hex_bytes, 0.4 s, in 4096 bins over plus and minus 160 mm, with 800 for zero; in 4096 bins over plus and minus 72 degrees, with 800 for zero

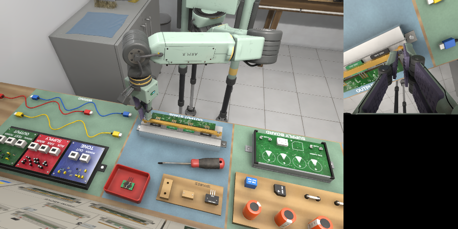R -90 546 478, 0 100 0, -78 0 62, 8. Camera 622, -1 75 66, 100 1 0

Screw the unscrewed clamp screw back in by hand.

81A7C57FA8027FFD5CFFF
